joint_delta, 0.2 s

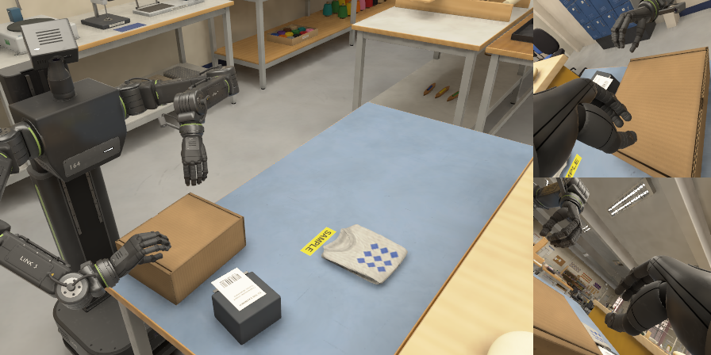R joints 92 42 -119 65 38 63 58, 620 -138 164, 23 85 -47, 13 46 88, 26, tips 13 20 104, 17 59 105, 3 59 105, -10 59 102, -23 61 92. L joints 101 44 -85 110 88 -65 32, 499 66 201, -6 -7 -100, -77 64 0, 14, tips 12 -26 104, 18 -52 106, 3 -53 105, -11 -52 102, -23 -55 91. Torso joints 618. Base. Camera 1357 -582 882, -56 62 -55, 76 65 -4

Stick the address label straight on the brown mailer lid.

R503504500509499496497501t500500500i500500501l500500500 L502502501506500499503501t500500500i500500500m500500501l500500500 B541501502
